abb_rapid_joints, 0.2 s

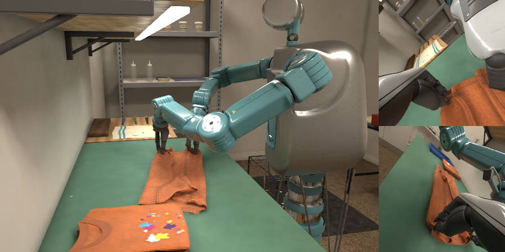R joints 87 35 -102 111 68 -36 8, 429 -15 27, 2 5 -100, 26 96 6, 0, tips 14 36 125, 21 48 125, 2 47 124. L joints 63 13 -56 78 59 -67 -17, 560 -4 27, 0 1 -100, -43 90 1, 0, tips 15 -37 125, 22 -51 126, 5 -54 127. Torso joints 255. Base. Camera 300 1142 414, 13 -96 -24, -99 -13 0
T_ROB_R: MoveAbsJ [87.3,34.7,-101.8,111.2,67.9,-36.5,7.8], vmax, fine, tool0;
T_ROB_R: g_MoveTo 0.0;
T_ROB_R: Set_thumb [14.3,35.9,125.1];
T_ROB_R: Set_index [21.4,48.2,125.0];
T_ROB_R: Set_middle [2.3,47.3,124.0];
T_ROB_L: MoveAbsJ [62.9,13.5,-55.6,77.6,59.1,-66.6,-16.8], vmax, fine, tool0;
T_ROB_L: g_MoveTo 0.4;
T_ROB_L: Set_thumb [14.7,-36.8,125.0];
T_ROB_L: Set_index [21.9,-50.7,125.8];
T_ROB_L: Set_middle [4.9,-53.6,126.8];
Set_torso [254.6];
Set_base [0.0,0.0,0.0];

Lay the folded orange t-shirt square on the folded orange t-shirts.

T_ROB_R: MoveAbsJ [88.8,34.1,-101.1,111.7,69.7,-38.3,8.2], vmax, fine, tool0;
T_ROB_R: Set_thumb [19.2,69.4,110.1];
T_ROB_R: Set_index [18.4,28.3,115.2];
T_ROB_R: Set_middle [4.7,40.4,120.1];
T_ROB_L: MoveAbsJ [63.4,14.3,-54.9,79.2,59.8,-67.7,-16.3], vmax, fine, tool0;
T_ROB_L: g_MoveTo 0.0;
T_ROB_L: Set_thumb [18.6,-69.1,109.9];
T_ROB_L: Set_index [18.3,-28.4,115.2];
T_ROB_L: Set_middle [5.0,-40.0,119.7];
Set_base [-0.1,-0.1,0.0];
